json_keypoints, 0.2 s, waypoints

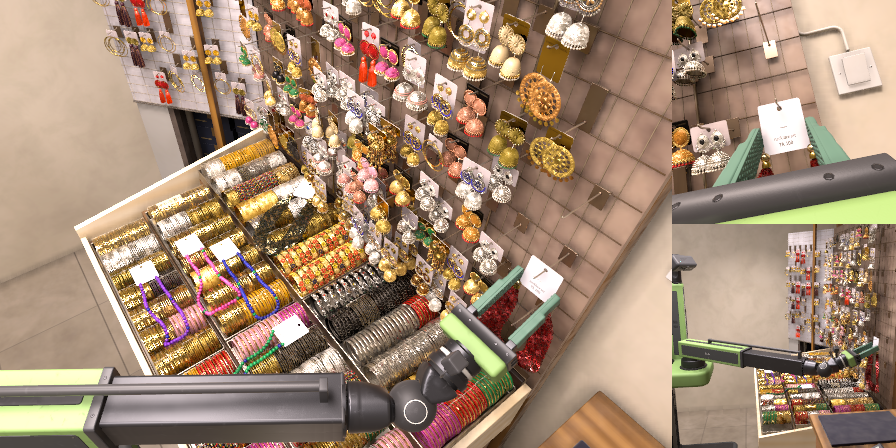R 974 -475 1154, 91 1 41, 0 -100 1, 55. Camera 468 -665 1760, 40 57 -72, 81 -58 0
{"arm": {"points": [864.5, -475.3, 1105.4, 973.8, -436.9, 1154.3, 974.1, -512.3, 1154.7]}}

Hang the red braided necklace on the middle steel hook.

{"arm": {"points": [864.0, -475.4, 1104.9, 973.0, -430.3, 1154.5, 973.2, -519.3, 1155.4]}}
